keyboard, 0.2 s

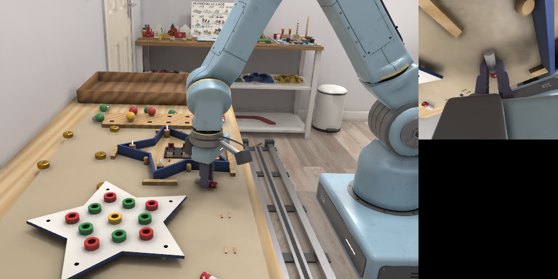R 5 391 714, 0 100 0, 44 0 90, 12. Base. Camera 1181, 1 38 92, 100 -3 0

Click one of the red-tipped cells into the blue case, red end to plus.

> r10 x12
